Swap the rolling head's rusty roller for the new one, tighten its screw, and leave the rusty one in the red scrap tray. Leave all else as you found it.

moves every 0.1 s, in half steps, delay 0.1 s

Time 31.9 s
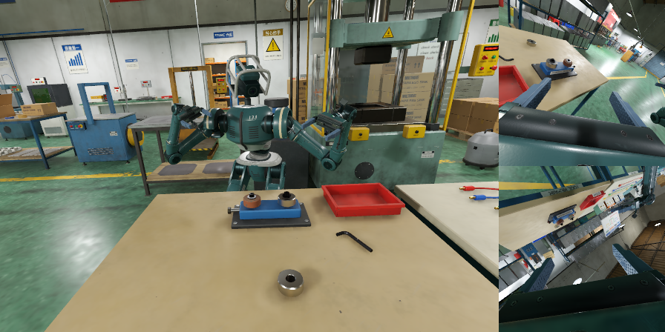C520 R440548543564519425576467556110e381607601 L562557488421523443439474575110e603611554

hold
R500498500 L500498500
R500490500e500490500 L500490500e500490500
R500480500e500478500 L500478500e500478500
R500468500e501468503 L500468500e499468502
R500460500e501460503 L500462500e499462502
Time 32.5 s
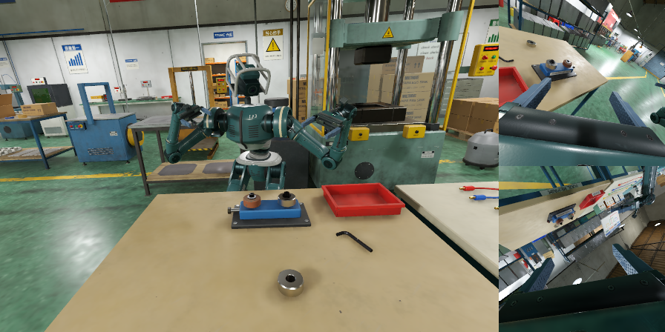C520 R440546543564519425576467556110e381604601 L562555488421523443439474575110e603609554

R500452500e499454497 L500454500e500454500
R500446500e496446494 L500446500e504448495
R500448500e496448494 L500446500e504448495
R500454500e499454497 L500454500e503454499
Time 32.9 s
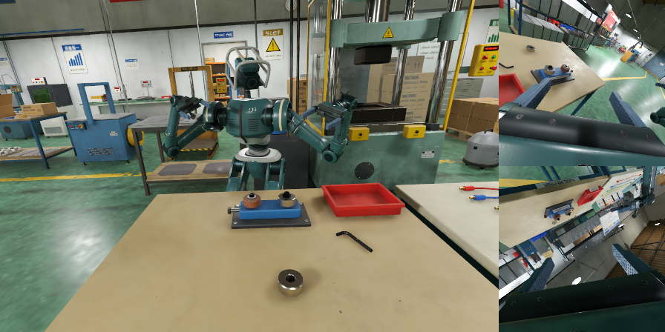C520 R440535543564519425576467556110e381594600 L562545488421523443439474575110e603599554

R500458500e500458500 L500458500e500458500
R500458500e500458500 L500458500e500458500
R500460500e502460501 L500460500e500460500
R500458500e500460500 L500458500e500458500
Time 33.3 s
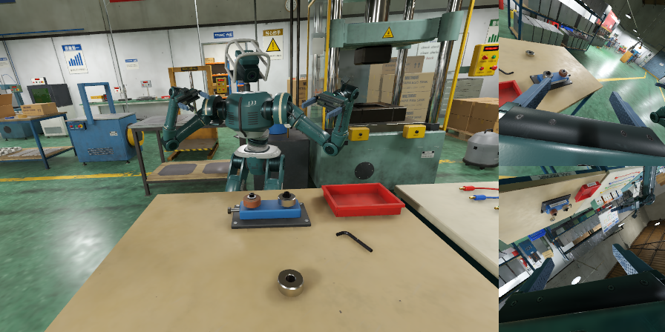C520 R440526543564519425576467556110e380584600 L562535488421523444439474575110e604589553

R500460500e501460503 L500460500e500460500
R500458500e500458500 L500458500e500458500
R500460500e502460501 L500460500e499460502
R500458500e502460501 L500458500e500458500
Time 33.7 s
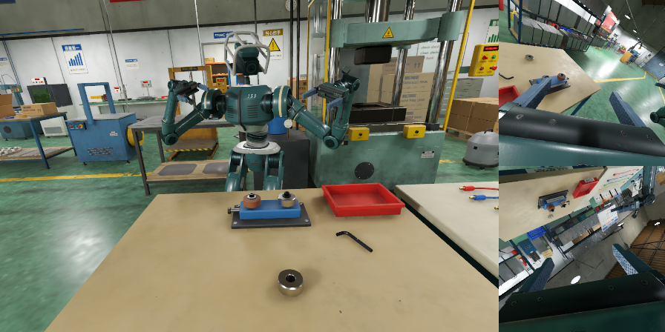C520 R440517543564519425576467556110e381576600 L562526488421523443439474575110e604580553

R500458500e499458502 L500458500e498458499
R500458500e499458502 L500458500e500458500
R500458500e500458500 L500458500e500458500
R500456500e501456498 L500456500e500456500
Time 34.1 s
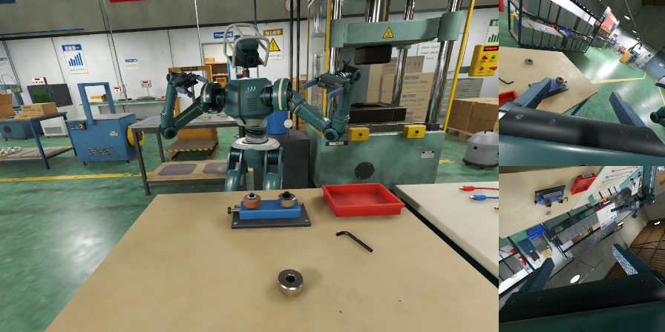C520 R440508543564519425576467556110e381567600 L562517488421523443439474575110e603571553

R500456500e500458500 L500456500e500458500
R500458500e499458502 L500458500e500458500
R500460500e499460502 L500460500e500460500
R500462500e502462501 L500462500e499462502
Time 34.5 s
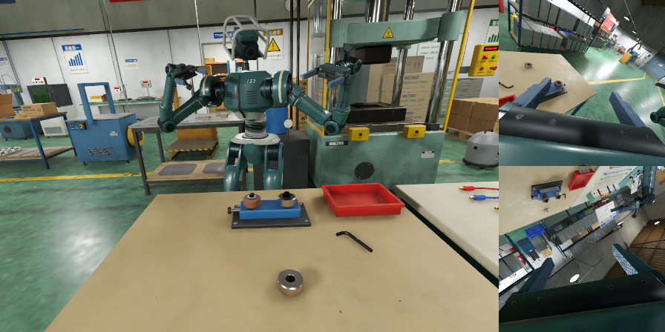C520 R440499543564519425576467556110e381557600 L562508488421523443439474575110e604562553

R500468500e504468506 L500468500e497466503
R500478500e505478508 L500476500e494474504
R500488500 L500488500
hold
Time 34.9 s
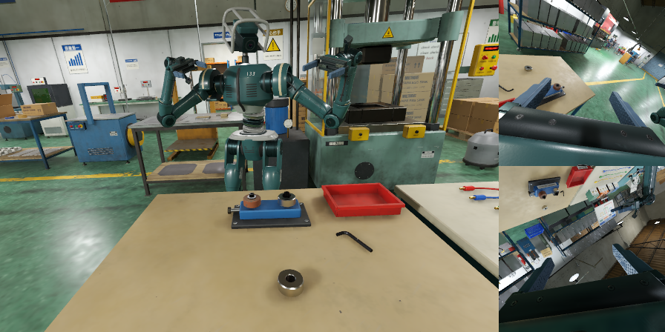C520 R440492543564519425576467556110e381551601 L562501488421523443439474575110e603555554

hold
hold
hold
hold
B502500502
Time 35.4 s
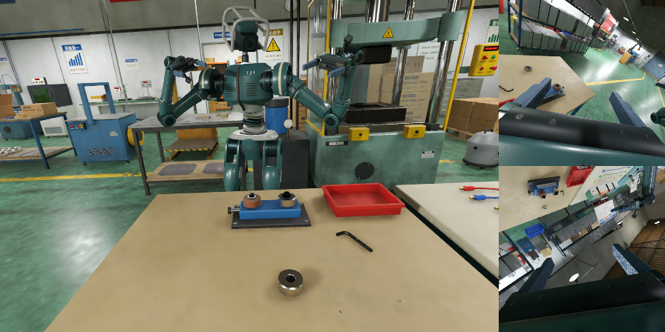C520 R440491543564519425576467556110e381550601 L562500488421523443439474575110e603555554

B509500507
B520501515
B531501523
B540502530
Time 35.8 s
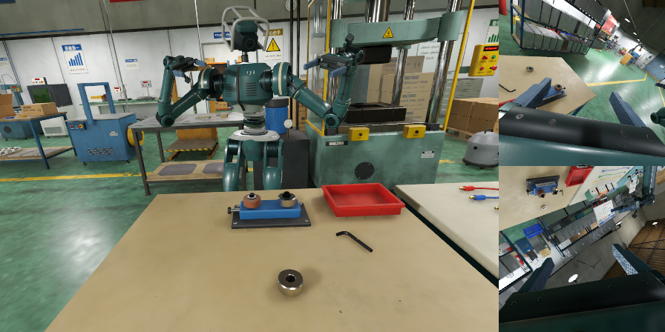C520 R440491539565519427575467558110e380550595 L563500487422523442437474574110e603555553

B548502536
B555503541
B561504546
B565505549
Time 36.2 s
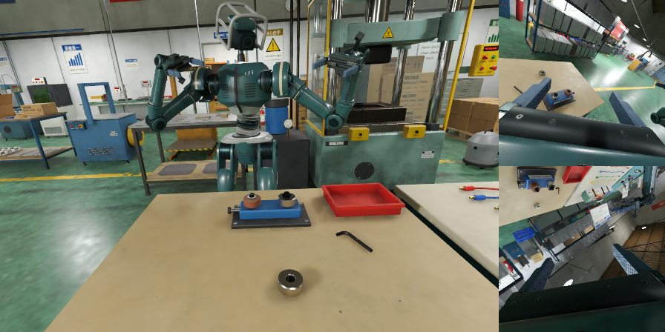C520 R443491514573519434568467565110e377550564 L570500475428523434430474567110e603555545

B568505551
B568505552
B568504552
B566504550
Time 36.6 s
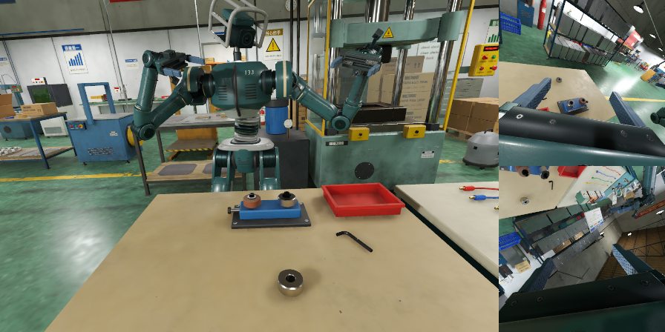C520 R452491478582519446558467575110e380550518 L584500459439523424421474555110e606555533

B562504548
B557504543
B550503538
B542502532
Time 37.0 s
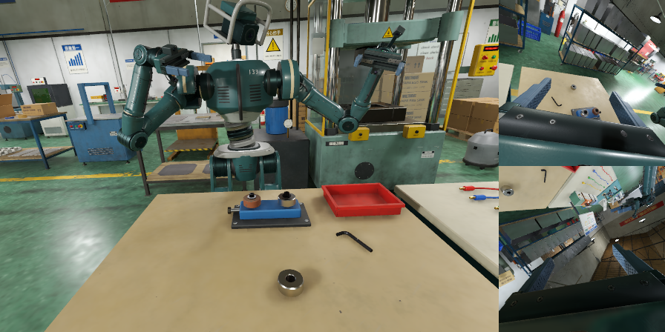C520 R465491447589519458546467582110e388550476 L598501447451523416414474544110e609555524

B533501525
B523501518
B513501510
hold
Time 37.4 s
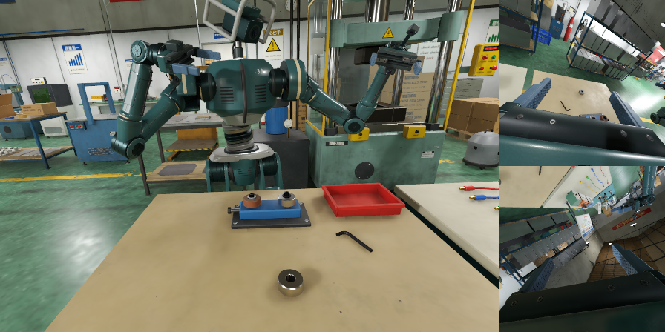C520 R474492430592519465540467586110e395550453 L607501440457523413411474537110e612555518

hold
hold
hold
hold
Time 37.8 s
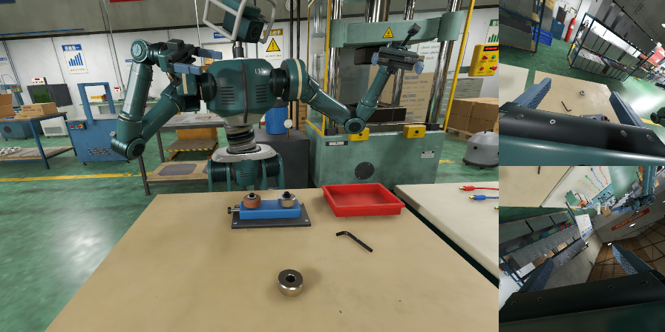C520 R475491430592519465539467586110e395550452 L608500441458523412411474536110e612555518

L500500500
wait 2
E499501
E484510
E457527
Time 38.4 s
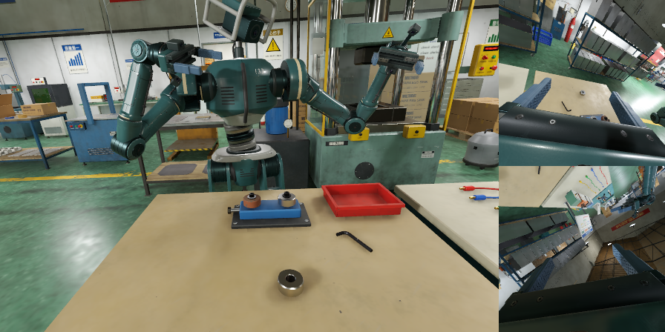C520 R475491429592519465539467586110e395550452 L608500440458523412410474536110e612555518

E428545
E414554
E423548
E450532
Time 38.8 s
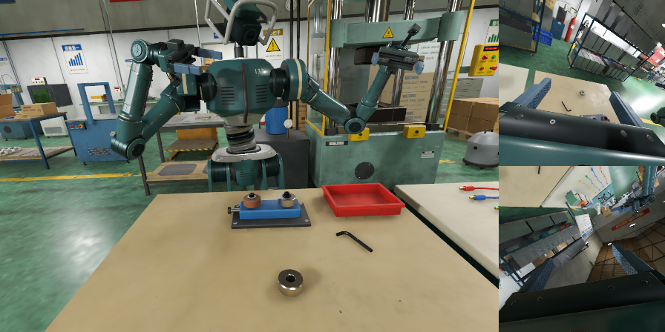C520 R475491429592519465539467586110e395550452 L608500440458523412410474536110e612555518

hold
hold
hold
hold
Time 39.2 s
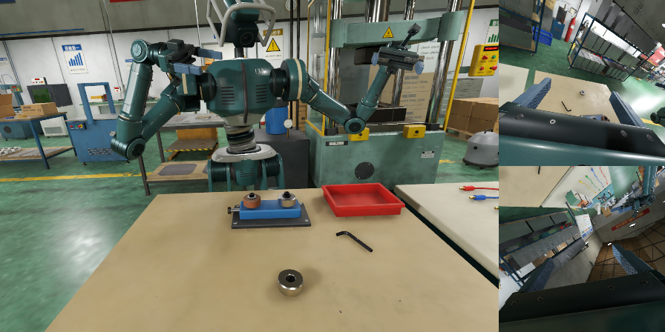C520 R475491429592519465539467586110e395550452 L608500440458523412410474536110e612555518

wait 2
R490518469500504504460 L493518488504496497460
R478540439501508512460 L484538473508492497460
R469566434503514517460 L475560455515488496460
R468582445501518521460 L467576444519484493460
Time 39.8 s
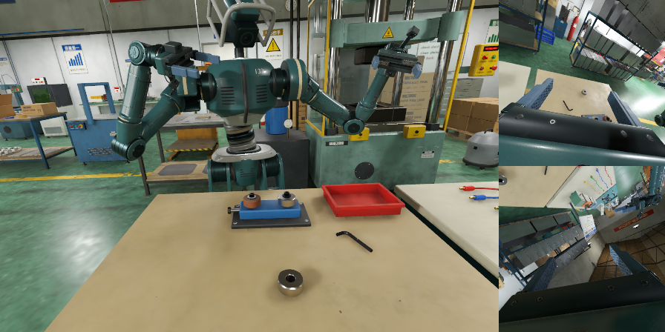C520 R473495423590523463543468585096e394551454 L606504438461526412409474533099e611556519

R469590454500520522460 L463584443519482493460
R470590457501520525460e480520542 L464584441519482493460
R469590459503520526463e484516539 L466584442519482493460
R468590460503520526500e484514539 L466586442520482492467
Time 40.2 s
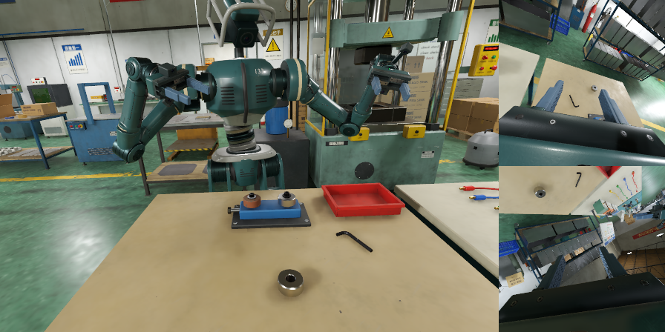C520 R466514413579537452558476577060e389556463 L599521425473540412405475518063e610558521

R467590462501520525500e484514539 L464584441520482492500e503496475
R468588460502520523500 L464582441519482493500e501500461
R467588453502520523500 L466582442520482494500e495506451
R465588448501520525500 L466584442520482494500e484512441
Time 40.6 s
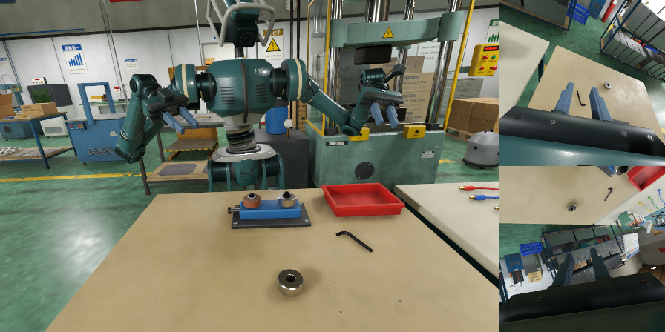C520 R459533404564551442572486568032e386559471 L591539413487553416402479502030e610557516

R463588447501520525500 L466584442519482493500e472518433
R466584451502520523500 L466584442520482492500e463524429
R473564463501514516500 L466582442520482492500e453524427
R483540476499508511500 L464582441519482493500
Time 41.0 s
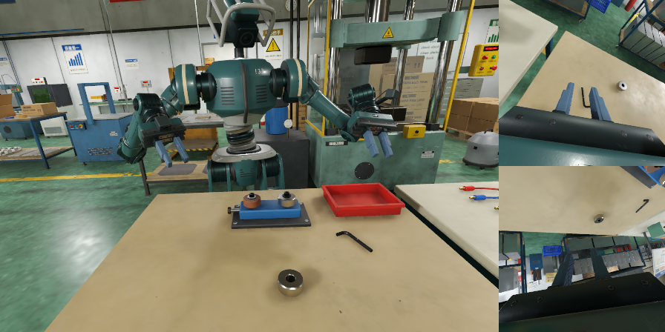C520 R451552393544562435583500556032e386561474 L584557401500565424402485487030e605561503

R492518489499504506500 L463582443520482494500
R499506497 L464582445521482492500e453504431
L464584445520482492500e470486433
L467584449517484493500e479474437
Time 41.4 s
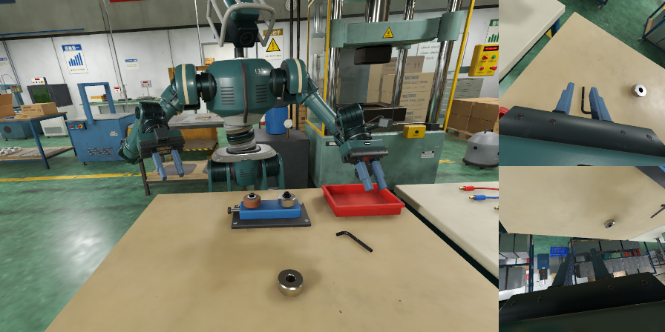C520 R449557390539564434585504553032e387562475 L576575388513576436404493472030e594564488

L478584463513488495500e488474455
L486578478507492499500e497480474
L495560491e502490490
L501538498502498501500e505496498
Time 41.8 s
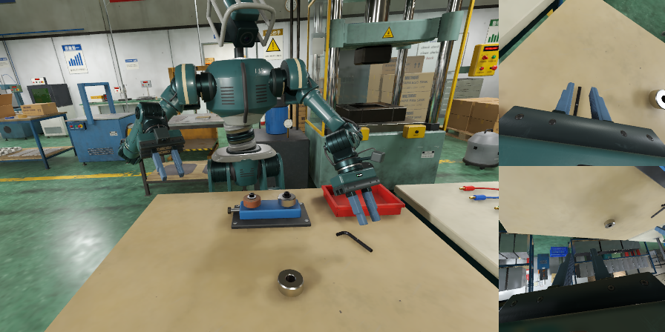C520 R449557390539564434585504553032e387562475 L570593380522580445407500463030e591559477

L502516501e504498500
hold
L500500500
hold
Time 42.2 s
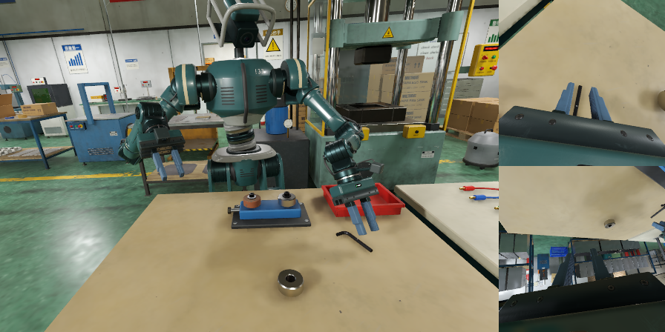C520 R449557390539564434585504553032e387562475 L570598380522581446407500463030e591559477

hold
L501504498
L502508496e505492498
L502510496e509488495
L504510497e508488497
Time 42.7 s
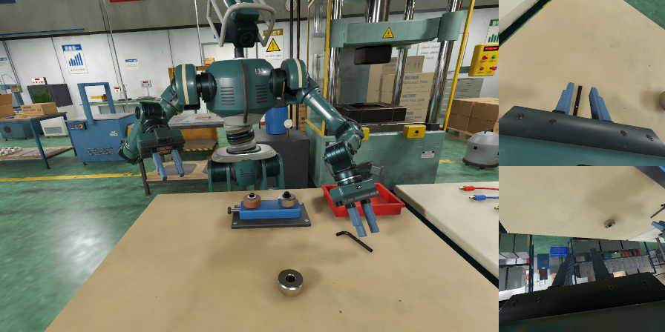C520 R449557390539564434585504553032e387562475 L571599379522581446407500463030e591558477

L502510496500502500500
L502510496
L502510496
L501510498
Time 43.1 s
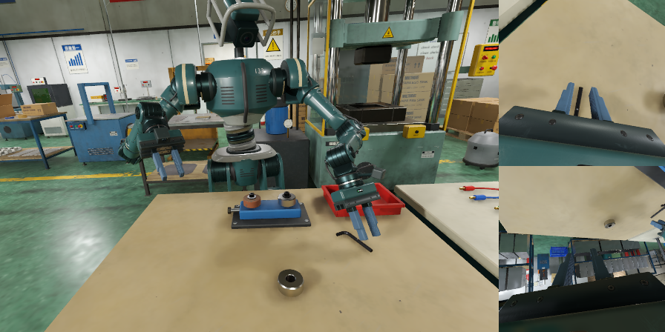C520 R449557390539564434585504553032e387562475 L571601379522581445407500463030e592557476

L501510498
L501510498
L501510498
L500510500
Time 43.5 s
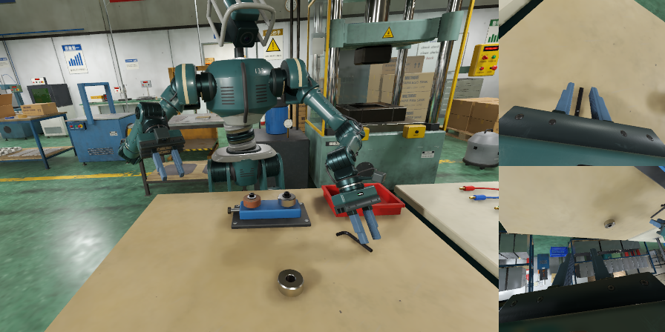C520 R449557390539564434585504553032e387562475 L572603378522581445407500463030e592557476

L500510500
L500510500
L500510500
L500508500
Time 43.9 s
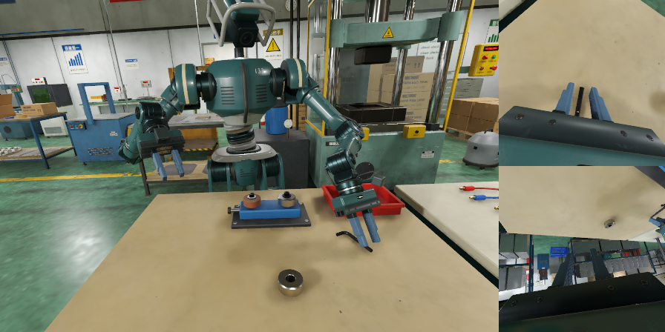C520 R449557390539564434585504553032e387562475 L571605378522581445407500463030e591558476

L500506500
L500506500
L500506500
L500506500
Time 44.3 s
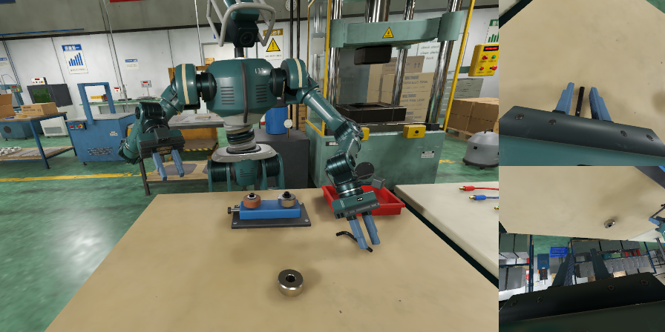C520 R449557390539564434585504553032e387562475 L571607378522581445407500463030e591558476

L500506500
L500508500
L500508500
L500508500
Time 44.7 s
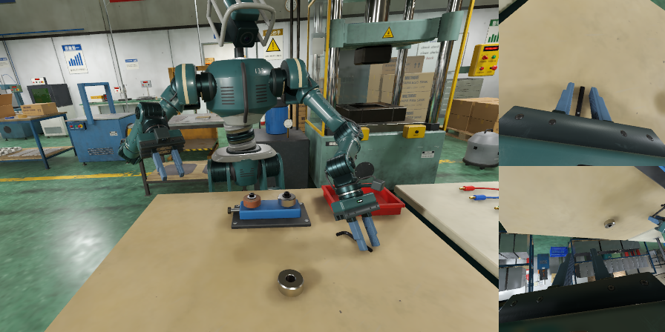C520 R449557390539564434585504553032e387562475 L571608378522581445407500463030e590559476

L500506500
L500500500
hold
hold
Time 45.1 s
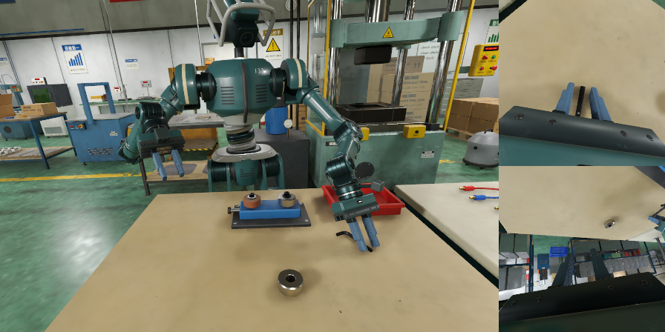C520 R449557390539564434585504553032e387562475 L571608378522581445407500463030e590559476

hold
hold
hold
L500500500500500500470
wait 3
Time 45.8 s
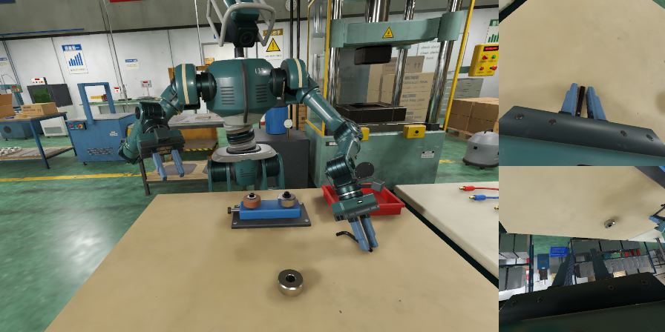C520 R449557390539564434585504553032e387562475 L571608378522581445407500463014e590559476

hold
hold
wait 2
L500490500
L499478502
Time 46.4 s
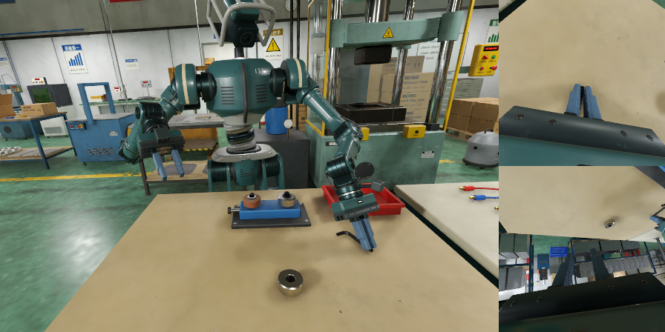C520 R449557390539564434585504553032e387562475 L571608378522581445407500463008e590559476

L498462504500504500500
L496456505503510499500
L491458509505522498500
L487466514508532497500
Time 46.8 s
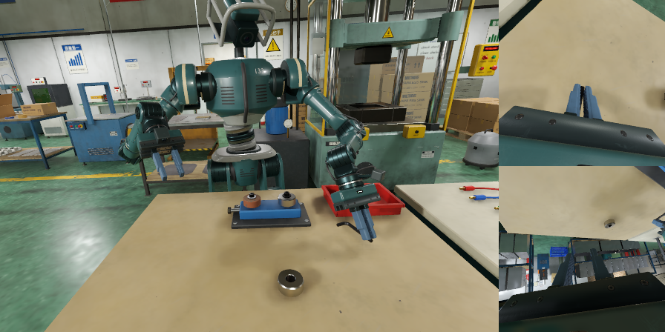C520 R449557390539564434585504553032e387562475 L571600379519581445405501468008e593557477

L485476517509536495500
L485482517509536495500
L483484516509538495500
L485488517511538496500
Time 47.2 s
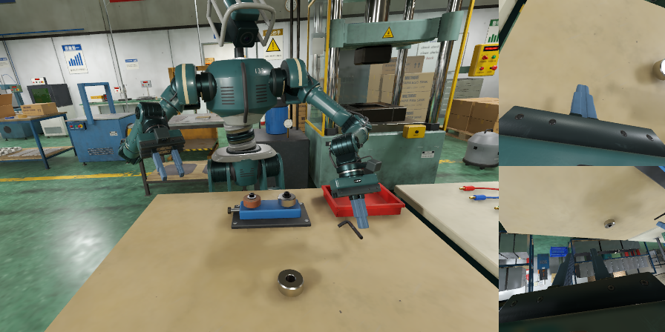C520 R449557390539564434585504553032e387562475 L568595382508584447400505494000e598553478

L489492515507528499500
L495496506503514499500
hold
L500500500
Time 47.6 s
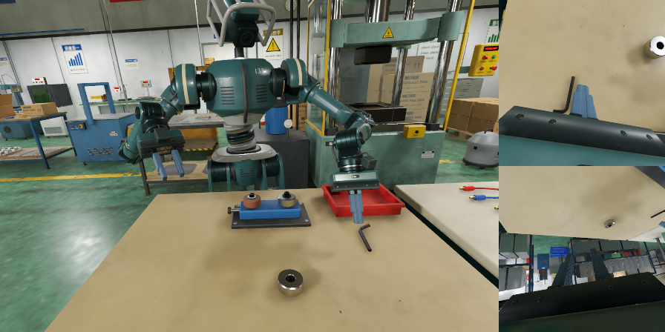C520 R449557390539564434585504553032e387562475 L566594385500586450401507512000e601550479

hold
L500500500500500500530
R500500500498496504500 L500490500
R500502500496492509500 L500478500
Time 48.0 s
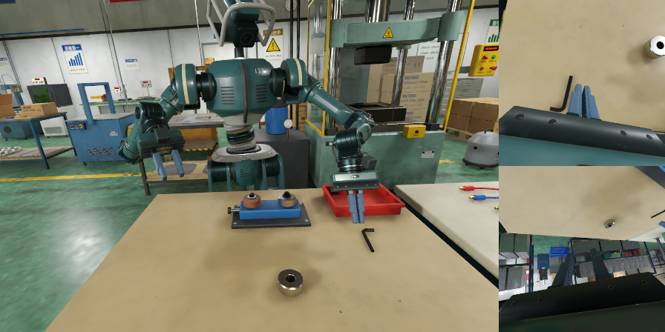C520 R449557390539564434584504553032e387562475 L565594385500587450401507512008e601550479

R500502500490486515500 L504462495499500502500
R500502500485480522500 L511456492496502503500
R500502500486476524500 L526480477490504506500
R500502500486476524500 L544522463486506511500
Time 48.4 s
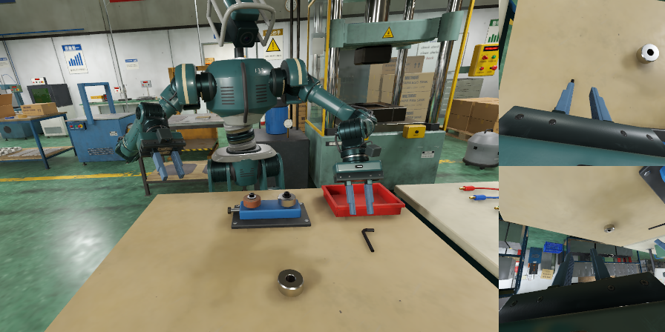C520 R449558390538564433576519562032e384560475 L567586383498585448401506513030e602548478

R500502500486476524500 L542552467488504512500
R500502500486476524500 L525562481492502507500
R500502500485476522500 L508552493
R500504500487476523500 L501536498
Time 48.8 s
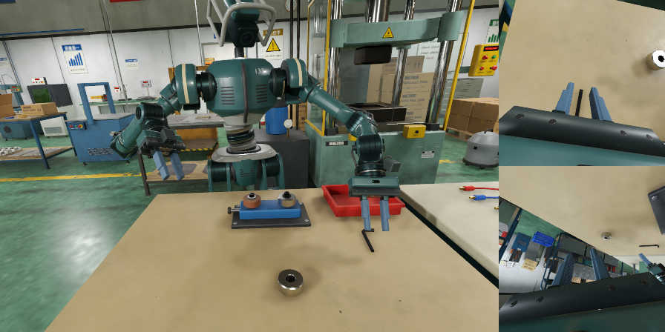C520 R449558390538564434559539571032e381556475 L574596378491581442401500515030e602550481

R500504500486478524500 L500518500
R500502500486478524500
R500502500484476524500
R500502500484476524500
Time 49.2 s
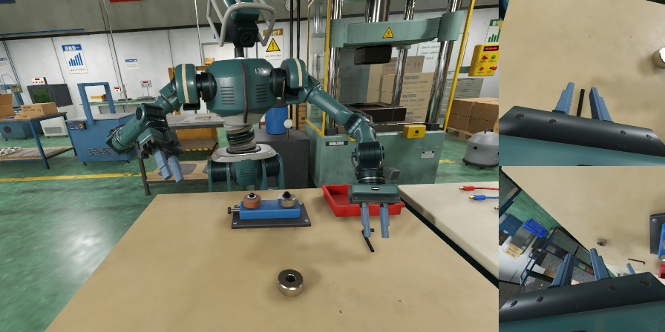C520 R449559390538564434538555575032e378552475 L574600378491581442401500515030e601552481

R500502500486476524500
R500502500487478523500
R500502500490482517500
R499502502492488512500
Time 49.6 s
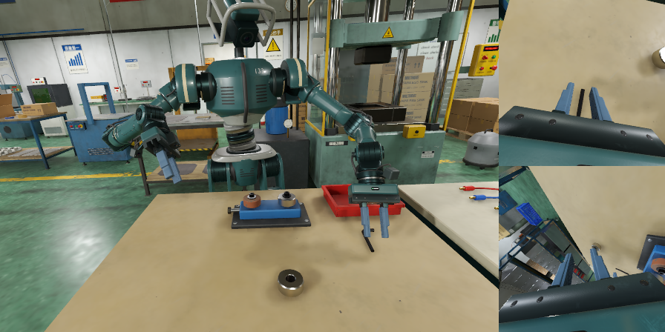C520 R449559390538564434514567573032e376548474 L574600378491581442401500515030e601552481

R498500499497494507500
R500500500
hold
hold
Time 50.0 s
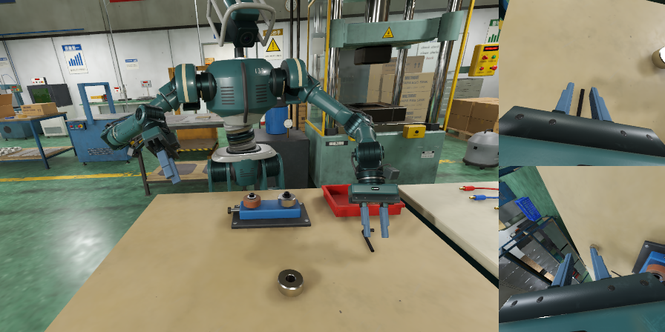C520 R449559390538564434508569572032e375547474 L574600378491581442401500515030e601552481

hold
L497504501
L497508501
L496510500499500502500
L497510501
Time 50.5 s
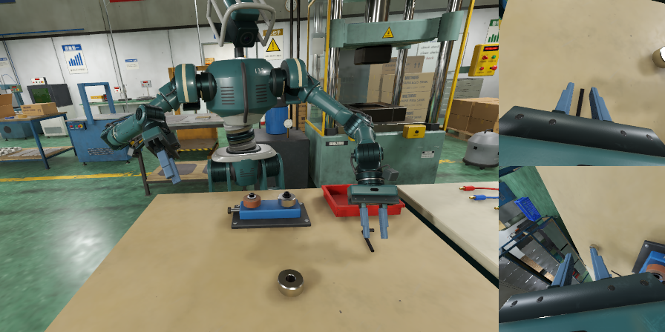C520 R449559390538564434508569572032e375547474 L574601378491581442401500515030e601552481

L497510501
L497510501
L496510500500498500500
L497510501
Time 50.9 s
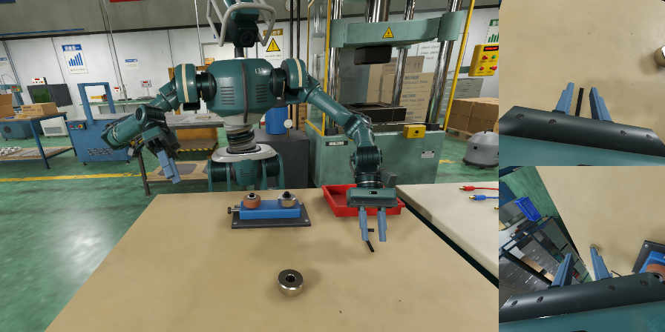C520 R449559390538564434508569572032e375547474 L573603378491581442401500515030e601553481

L498510499
L500510500
L500510500
L500510500
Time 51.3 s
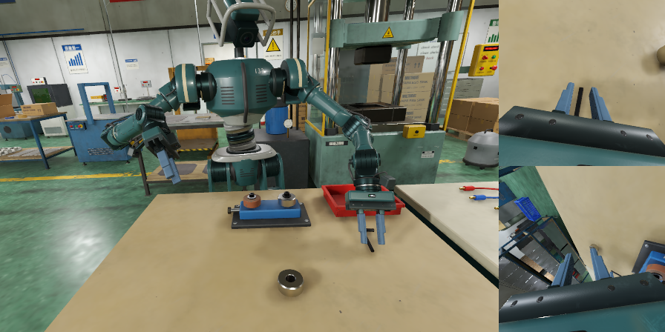C520 R449559390538564434508569572032e375547474 L573605378491581442401500514030e600554481

L500510500
L498510499
L498510499
L500508500
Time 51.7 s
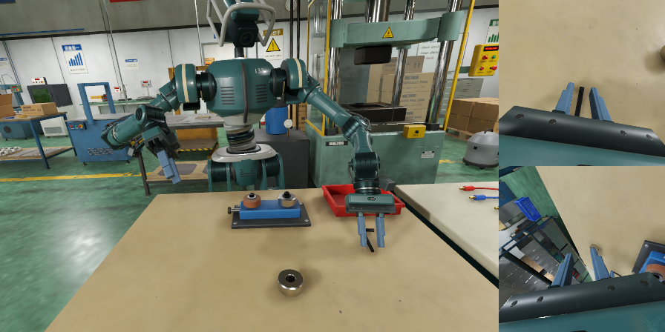C520 R449559390538564434508569572032e375547474 L572607378491581442401500514030e599554481

L502506501
L500506500
L500506500
L500508500
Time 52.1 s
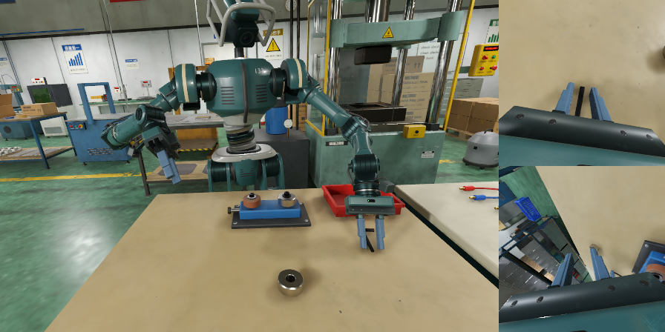C520 R449559390538564434508569572032e375547474 L573608378491581441401500514030e599555481

L500500500
hold
hold
hold
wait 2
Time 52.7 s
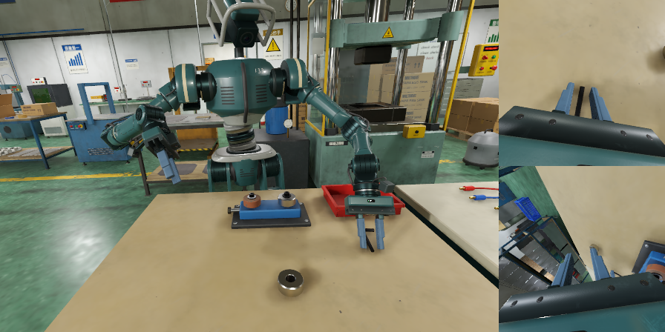C520 R449559390538564434508569572032e375547474 L573608378491581442401500514030e599555481

L500500500500500500470
hold
hold
hold
hold
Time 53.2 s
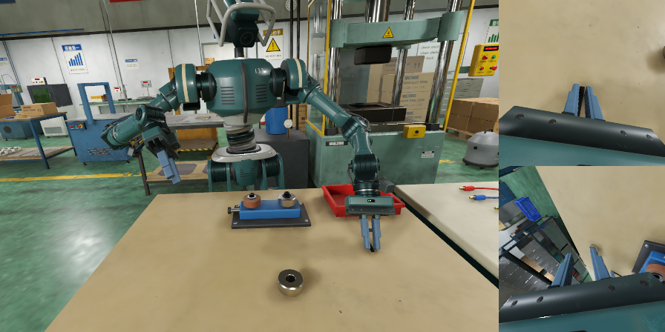C520 R449559390538564434508569572032e375547474 L573608378491581442401500514009e599555481

hold
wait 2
R514498504499492502500 L500490500
R529496509498484504500 L500480500
R547494513497476507500 L499466502
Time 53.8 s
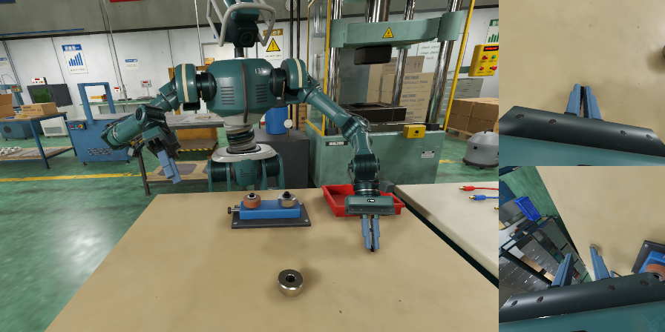C520 R450559390539565435506569572032e375547474 L572608378491581442401500514008e599555481

R557494516498468510500 L493456506500500504500
R562492518497464512500 L483446512499496515500
R563492521497464512500 L474442523501494525500
R563494521496466509500 L464446529501492531500
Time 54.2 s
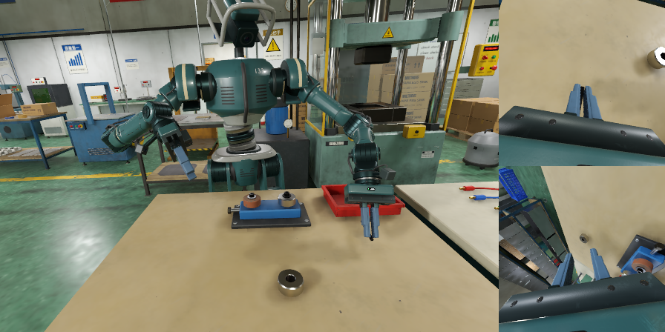C520 R461558393548566443486570570032e379548468 L571599379488580441401495513008e602552482

R563494521496466509500 L460452532502492534500
R561494520498464510500 L460456534501492536500
R561492520498464510500 L460454532501492536500
R560492522498464510500 L460454532501492536500
